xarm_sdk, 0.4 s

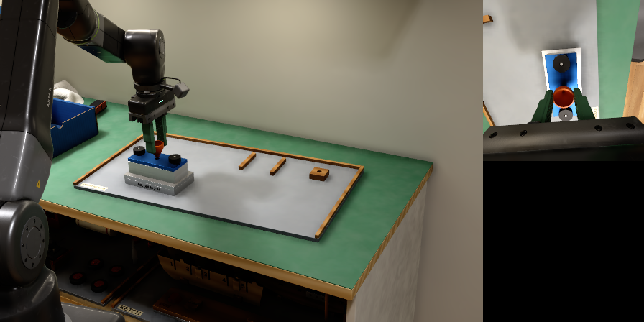R 645 29 107, 0 0 -100, -98 20 0, 32. Camera -561 -582 720, 85 29 -44, 30 -95 -4
arm.set_servo_cartesian([645.4, 28.6, 107.5, -179.9, 0.2, -101.5])
arm.set_gripper_position(249)

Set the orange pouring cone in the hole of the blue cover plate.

arm.set_servo_cartesian([645.3, 29.3, 99.6, -180.0, 0.2, -101.5])
arm.set_gripper_position(211)
